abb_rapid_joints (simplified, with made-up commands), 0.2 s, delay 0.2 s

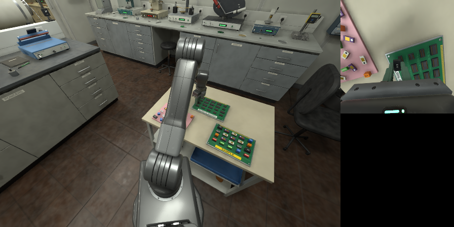R joints 22 59 65 0 56 -60, 604 -288 73, 0 0 -100, 62 -78 0, 19. Torso joints 408. Base. Camera -90 -9 737, 66 -6 -75, -9 -100 0
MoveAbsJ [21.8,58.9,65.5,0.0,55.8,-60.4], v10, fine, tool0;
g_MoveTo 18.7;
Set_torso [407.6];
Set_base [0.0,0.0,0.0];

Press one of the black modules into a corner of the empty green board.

MoveAbsJ [26.7,68.4,44.8,-0.2,66.8,-75.2], v500, fine, tool0;
g_MoveTo 0.0;
Set_base [-0.1,-0.1,0.0];
